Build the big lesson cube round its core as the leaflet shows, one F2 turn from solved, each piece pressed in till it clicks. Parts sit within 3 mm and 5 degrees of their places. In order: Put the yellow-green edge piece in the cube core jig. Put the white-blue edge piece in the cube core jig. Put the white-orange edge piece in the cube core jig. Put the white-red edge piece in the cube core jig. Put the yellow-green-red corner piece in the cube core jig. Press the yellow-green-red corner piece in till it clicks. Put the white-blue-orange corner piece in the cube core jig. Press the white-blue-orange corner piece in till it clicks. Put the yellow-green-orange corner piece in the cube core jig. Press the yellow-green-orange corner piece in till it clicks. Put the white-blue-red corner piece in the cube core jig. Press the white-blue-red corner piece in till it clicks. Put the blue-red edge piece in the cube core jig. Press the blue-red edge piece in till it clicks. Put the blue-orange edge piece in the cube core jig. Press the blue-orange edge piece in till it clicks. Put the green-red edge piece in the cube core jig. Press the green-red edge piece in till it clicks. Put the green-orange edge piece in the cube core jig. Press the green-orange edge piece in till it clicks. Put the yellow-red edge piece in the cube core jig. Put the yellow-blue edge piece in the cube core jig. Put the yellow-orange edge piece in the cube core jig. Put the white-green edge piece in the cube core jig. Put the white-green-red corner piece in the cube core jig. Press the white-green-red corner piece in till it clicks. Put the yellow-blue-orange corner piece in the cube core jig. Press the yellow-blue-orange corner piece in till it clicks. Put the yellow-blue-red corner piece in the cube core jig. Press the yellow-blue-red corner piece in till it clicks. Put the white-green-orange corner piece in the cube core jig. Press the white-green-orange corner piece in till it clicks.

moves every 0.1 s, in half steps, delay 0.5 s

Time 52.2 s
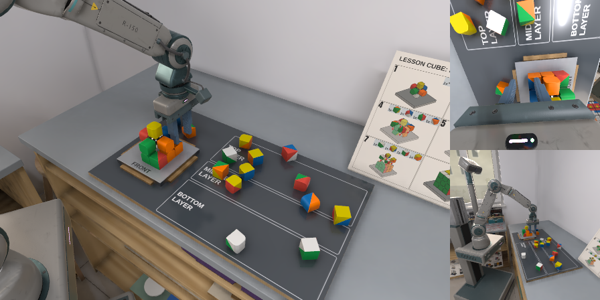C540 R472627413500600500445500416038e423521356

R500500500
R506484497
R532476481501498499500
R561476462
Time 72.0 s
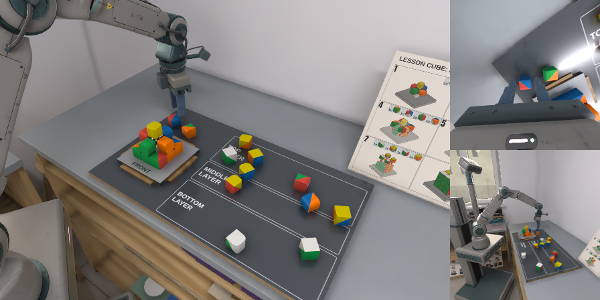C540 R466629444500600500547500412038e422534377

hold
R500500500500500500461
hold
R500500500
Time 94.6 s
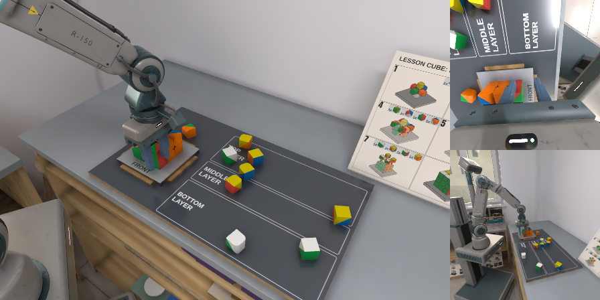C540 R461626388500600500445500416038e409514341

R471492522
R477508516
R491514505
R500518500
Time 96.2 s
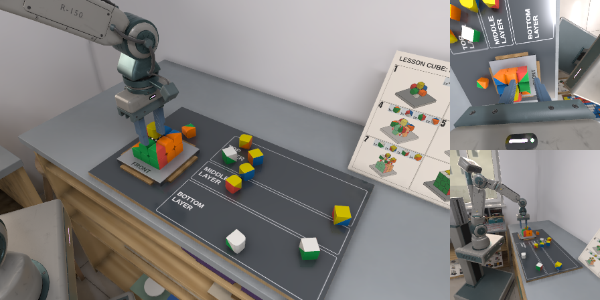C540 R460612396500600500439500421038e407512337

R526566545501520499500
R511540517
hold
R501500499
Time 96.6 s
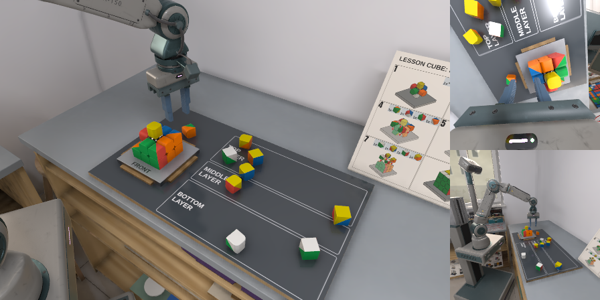C540 R472615419500600499425500434038e411521361

hold
hold
R500500500
R500512500
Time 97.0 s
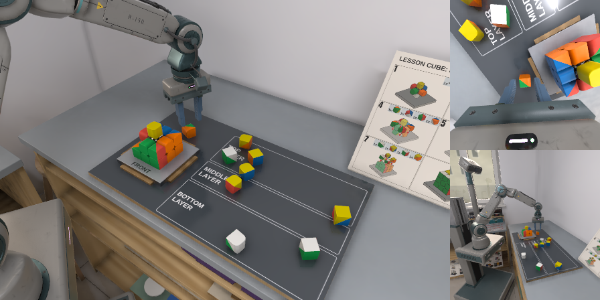C540 R476625427500600499418500443038e415531375

R501532501
R501542501
R500538500
R497526500
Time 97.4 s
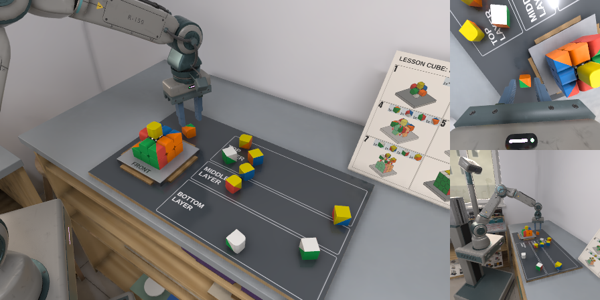C540 R476625427500600500418500443038e415531375

R499518501
R500510500
hold
hold
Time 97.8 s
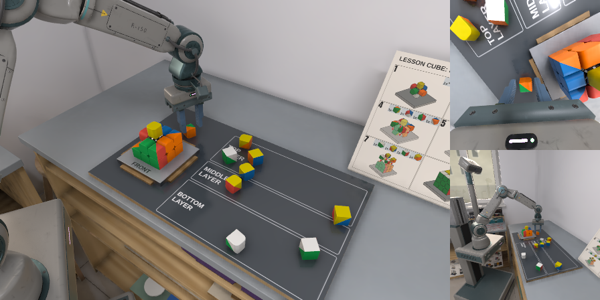C540 R477632427500600500418500443038e416533377

R500500500500500500462
hold
hold
hold
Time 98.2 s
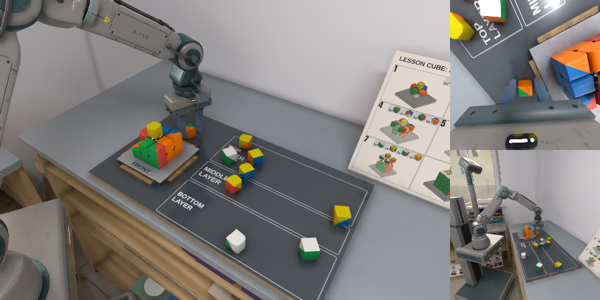C540 R476635427500600500418500443038e417534378

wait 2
R500472500500496500500
R499440499500484500500
R494414497500452500500
R486406494500420500500
R476404489499406501500
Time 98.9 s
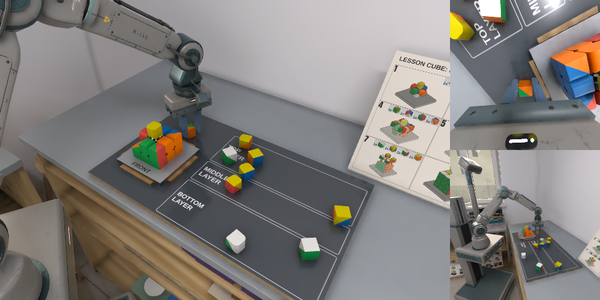C540 R476635427500600500418500443029e417534378

R467408485499404501500
R454420483499402499500
R444430479499402499500
R434442471499402501500
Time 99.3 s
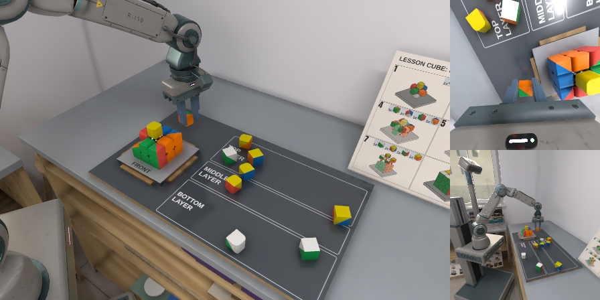C540 R476622427500600500434500425029e416530373

R430452470499402501500
R426464468500402500500
R422476469499402499500
R423490468497402500500
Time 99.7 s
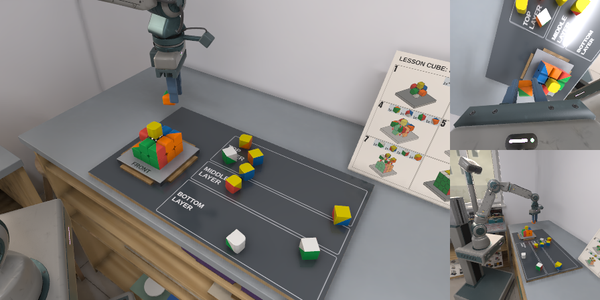C540 R467603424501600500500500400029e415521360

R426500468499402501500
R432514468500402500500
R440528468500402500500
R456542473499402499500
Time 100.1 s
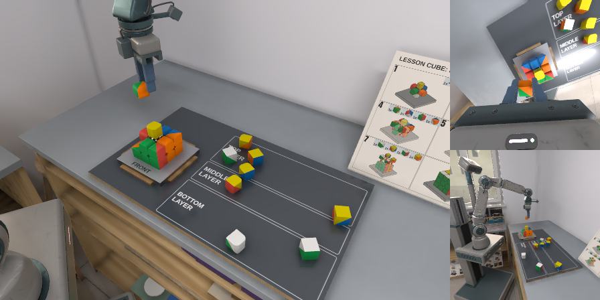C540 R452594417500600501567500425029e410514345

R475554479499402499500
R499564487500402500500
R520568495500404500500
R532560502500420500500
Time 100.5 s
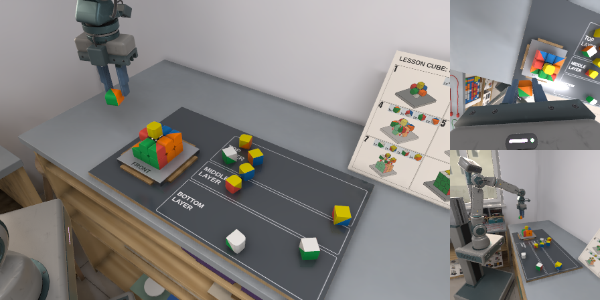C540 R437595410500600501599500489029e406511333

R531544504499438499500e509508536
R520522503500466497500
R507506502501488499500
hold
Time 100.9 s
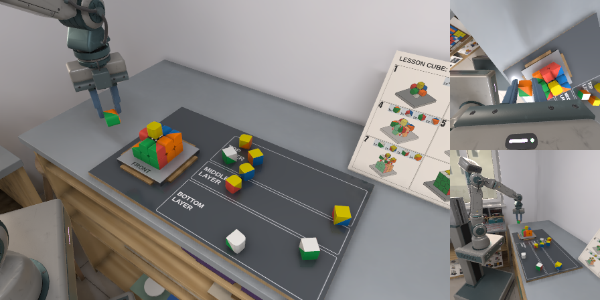C540 R434607406500600500582500557029e405511331

hold
R507518502
R513534502500498500500
R514538503
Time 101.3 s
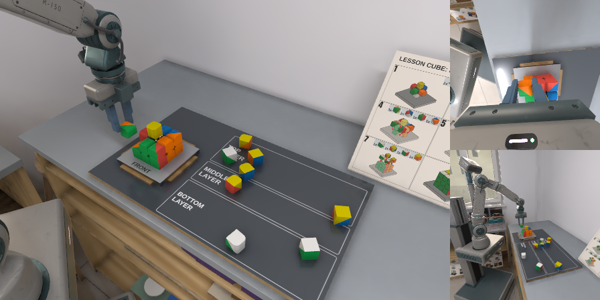C540 R439615407500600500555500583029e407512338

R510530502
R507522502
R504514502500500500510
hold
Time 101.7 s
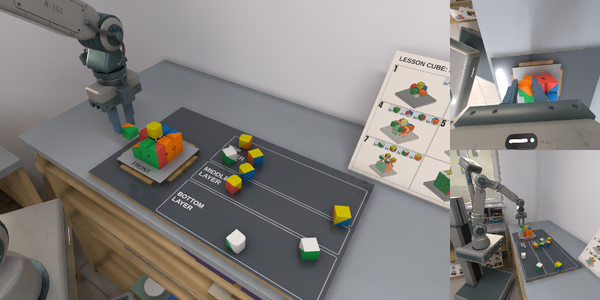C540 R439616407500600500555500583029e407513338

hold
R501500501
hold
hold
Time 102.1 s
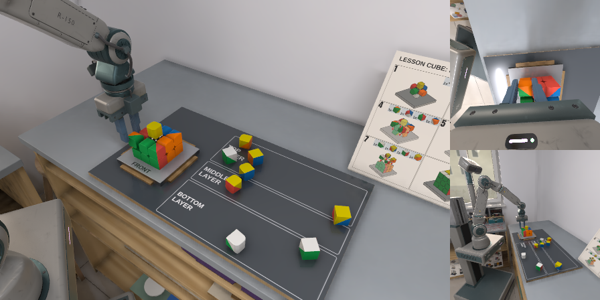C540 R442624408500600500554500584029e409514343

hold
hold
hold
hold
R489498502
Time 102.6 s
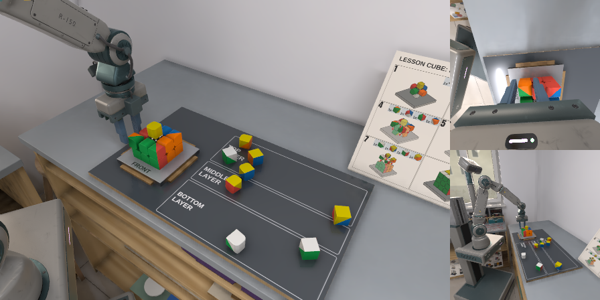C540 R442624408500600500554500584039e409514344

R479498504
R473498489
R477500472
R491500470
R509500480
R516500488
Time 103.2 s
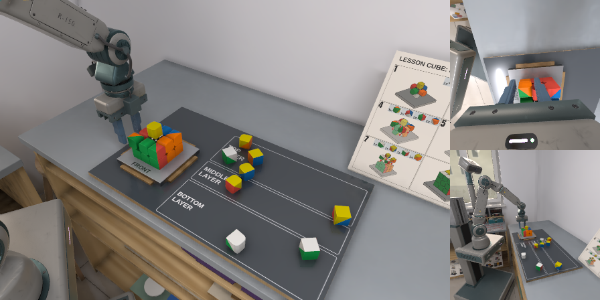C540 R440624408500600500554500584039e409514344

R512498492
R501496499
R497492503
R497480503
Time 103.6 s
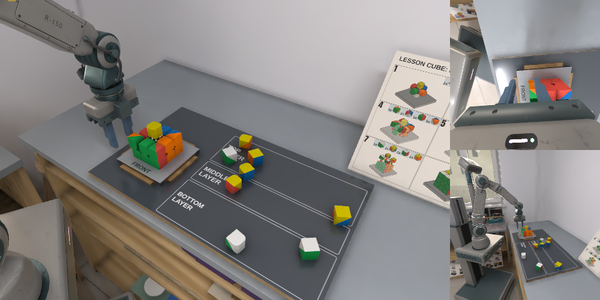C540 R437624404500600500554500584039e408513339

R501472499
R517482486
R530496480
R523508484
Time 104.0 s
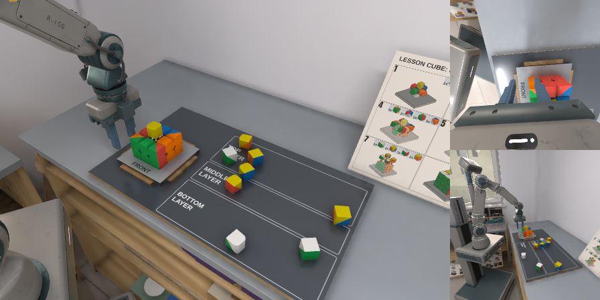C540 R439623403500600500554500584039e408513339

R509514495
R501518501
R501516501
R501516501
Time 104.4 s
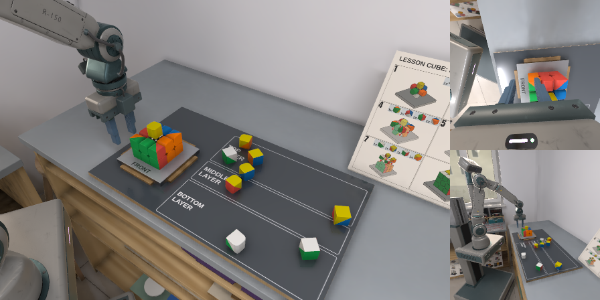C540 R441619401500600500554500584039e407512336

hold
hold
R501488501499504501500
R507458499497512503500
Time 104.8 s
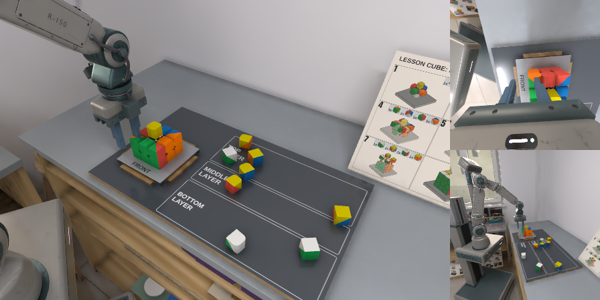C540 R443621400500600501554499584038e408512336

R529438490499538501500
R554442479500566500500
R589468469500582500500
R613492460499586501500
R624514457499586501500
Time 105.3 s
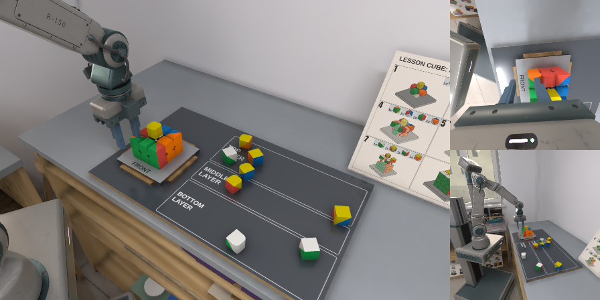C540 R443620400500600501555499583039e408512336

R623526456500582500500e539516551
R622534457500580500500
R620540458500582500500
R619548457501586499500
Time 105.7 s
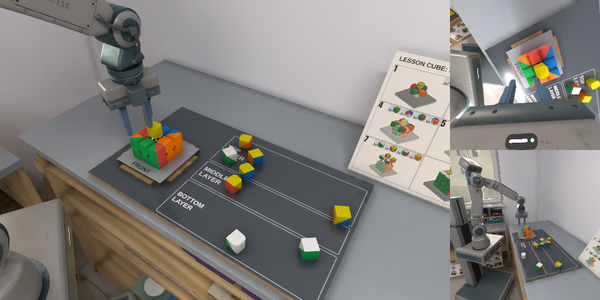C540 R454610396500600500584499554039e409511332

R610554459500586497500
R582548470499574499500
R550538483500558500500
R520520492501534499500
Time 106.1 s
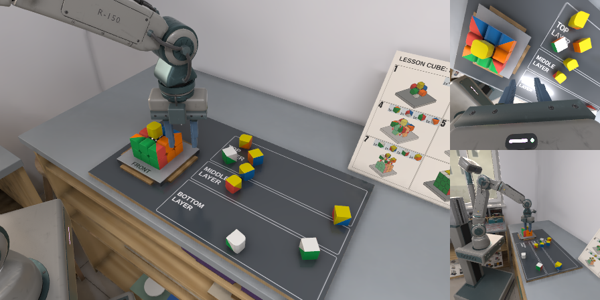C540 R480614388499600500600501495039e417515342

R506506497
hold
hold
hold
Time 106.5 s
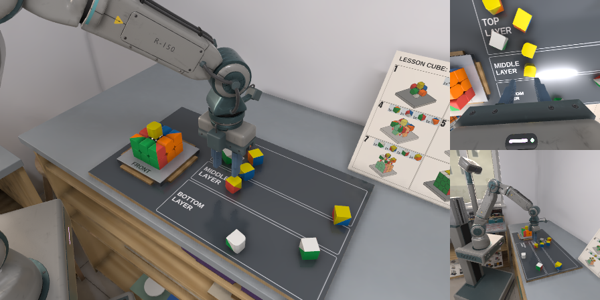C540 R503625380499600500579500438039e431523354

hold
R498514507500500500500e500508514
R497528511500502500500
R497540508
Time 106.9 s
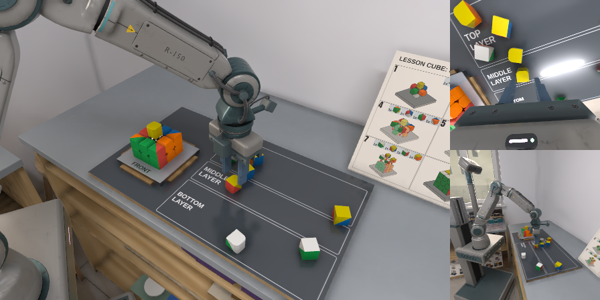C540 R505627379500600500569500427039e433524356

R500542500
R500532497
R500518500
R499506501
hold
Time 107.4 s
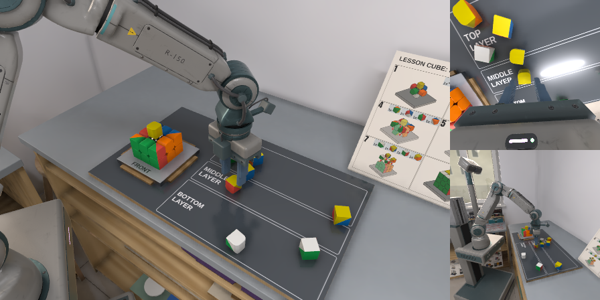C540 R505630380500600500568500427039e433526358

hold
R500500500500500500461
hold
hold
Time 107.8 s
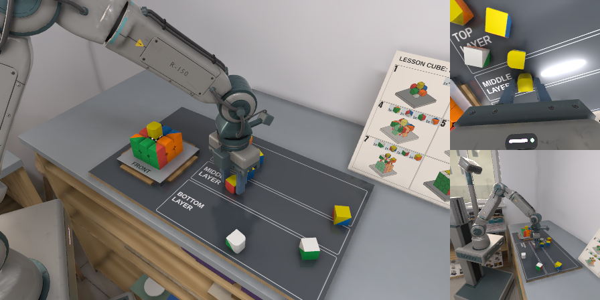C540 R505637380500600500568500427039e436528360

hold
hold
hold
R500470500500504500500
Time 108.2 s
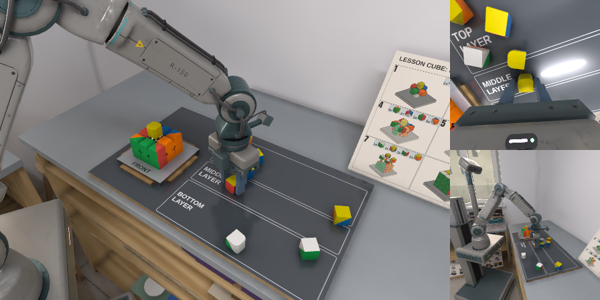C540 R505637380500600500568500427039e436528360

R497440503500510500500
R475418515500530500500
R450414528500552500500
R424420544500562500500
R406434552501560501500
R398448558500558503500
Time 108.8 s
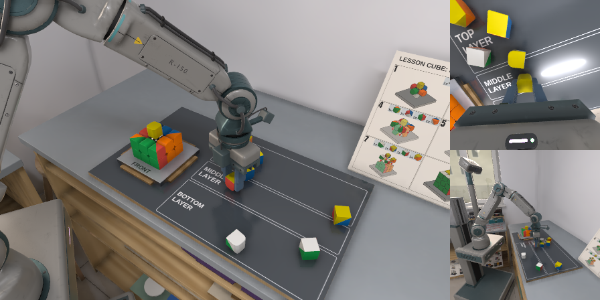C540 R505635380500600500567500426028e435527359

R395456560500558503500e437480477
R393464562501560501500e443484480
R392470563501560501500
R391478565501562501500
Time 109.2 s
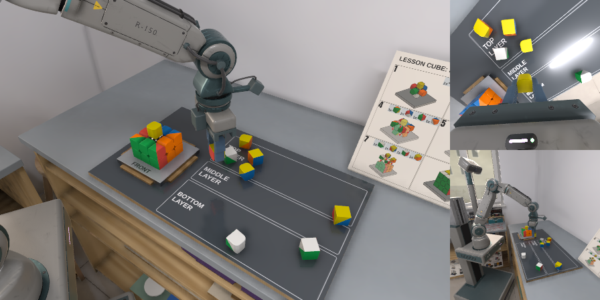C540 R493616387501600500535500406028e422520354

R395488563501562501500
R416500548501558501500
R444510531501548501500
R474510516500528503500
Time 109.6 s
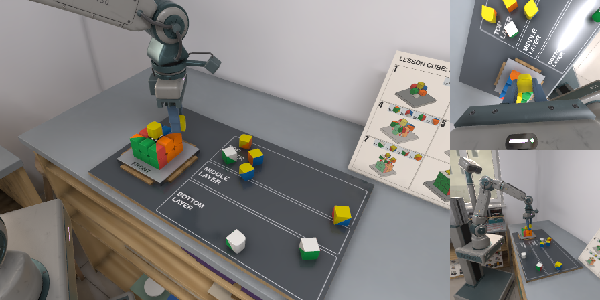C540 R470607400500600500493500400028e408516349

R491504505500510500500
R500500500500502500500
hold
R503504500
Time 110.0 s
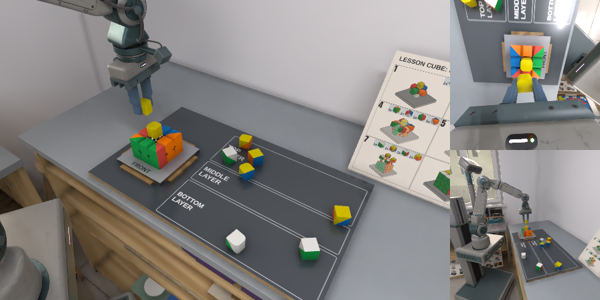C540 R450605412500600500452500412028e401514346

R506530495
R510556490
R510556490
R507538493
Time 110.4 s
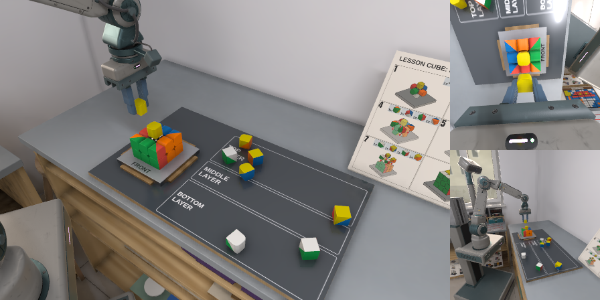C540 R448606413500600500445500417028e399515347

R503522494
R503516497
R501516499
R501518499
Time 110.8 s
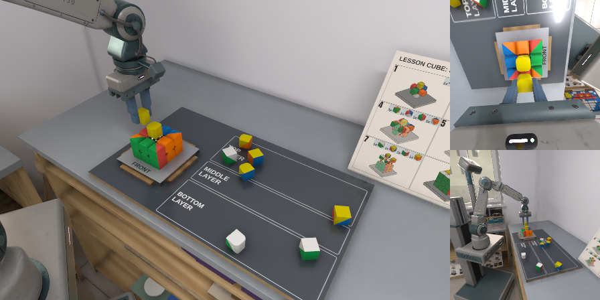C540 R450614412500600499445499417028e399516350

R501518499
hold
R501506499
R500496497
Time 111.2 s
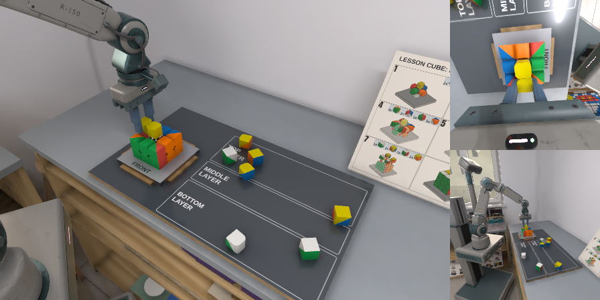C540 R450619411500600500445500416028e400517353

R500492497
hold
hold
R500492497501500501510
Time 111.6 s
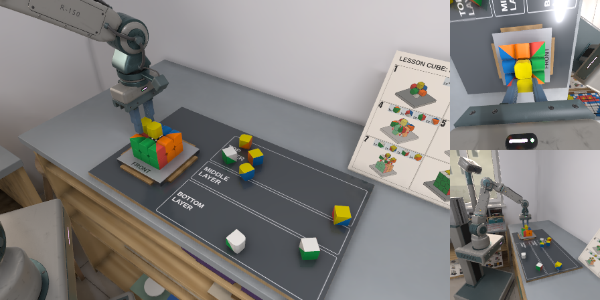C540 R450619411500600500445500416028e400517354

hold
hold
R500498500
hold
hold
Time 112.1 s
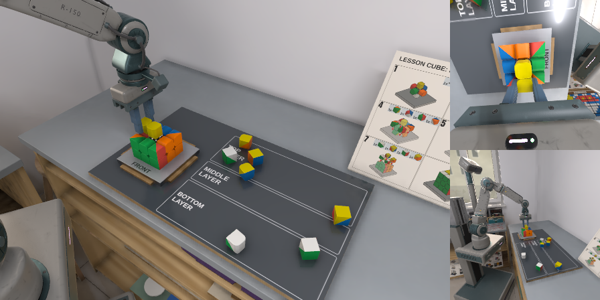C540 R450619411500600499445500416028e400517353

hold
R500478500
R506456497500502500500
R531456490500510500500
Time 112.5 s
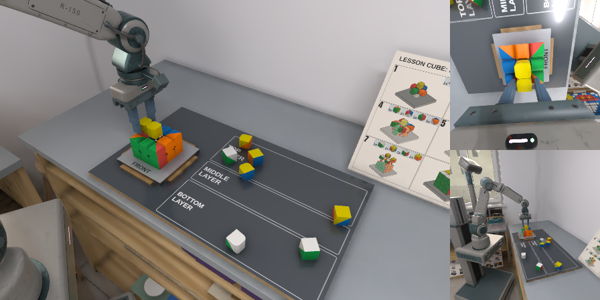C540 R450618411500600500445500416038e400517352

R562472478500516500500e510504507
R591492469500520500500
R609508461499522499500
R619520457499522499500
R619528457500520500500
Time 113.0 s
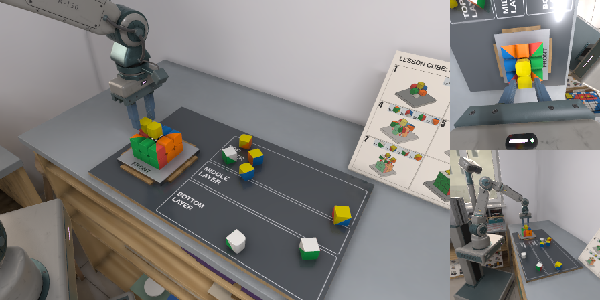C540 R451613411500600500445500417038e400516350

R617532458501520499500
R616536460501520499500
R613540460499520499500
R609544461499522499500
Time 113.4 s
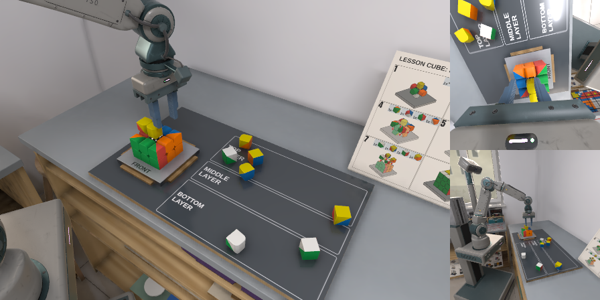C540 R468611405500600500434500425038e405518355

R584544470501520499500
R557540479501516499500
R529522490501510499500
R509508497
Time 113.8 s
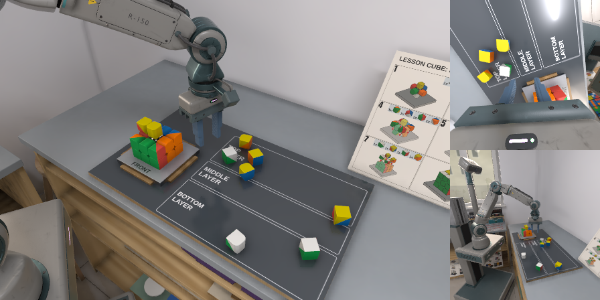C540 R493617396499600500423500436038e418525365

R500500500
R500500500499500499500
hold
hold
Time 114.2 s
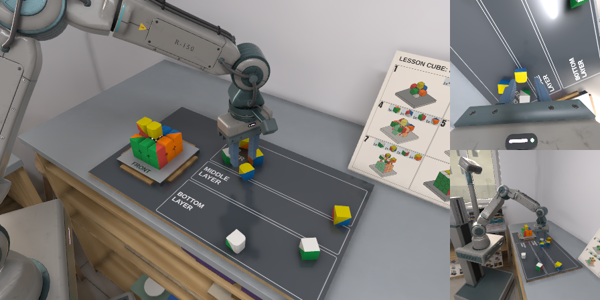C540 R512626390499600500415500448038e433534371

R500512506
R500528511
R500540508e507520519
R500540503e508518517
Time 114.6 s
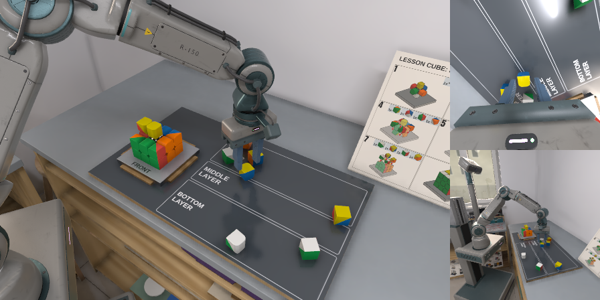C540 R513628389500600500414500449038e434535372

R500530500
R500518500
hold
hold
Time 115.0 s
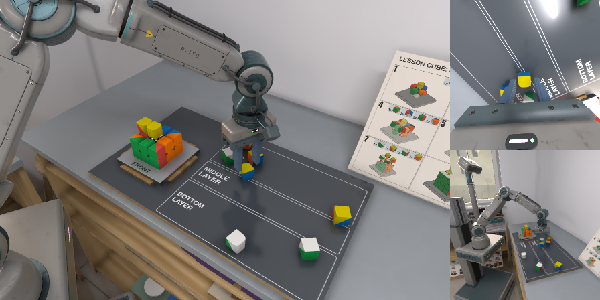C540 R513630390500600500414500449038e434536373

R500500500500500500461
hold
hold
hold
